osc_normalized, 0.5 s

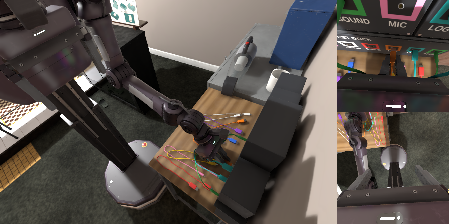R 308 -6 495, 0 0 -100, 0 -100 0, 110. L 578 191 72, 64 2 -77, 3 -100 0, 13. Base. Camera 627 -61 676, -49 41 -77, 77 61 -16

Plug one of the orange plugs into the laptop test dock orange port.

[-0.007, -0.001, 0.001, 0.000, 0.000, 0.000, -1.00, 0.102, 0.002, 0.012, 0.000, 0.000, 0.000, 0.88, -0.002, 0.000, 0.001]
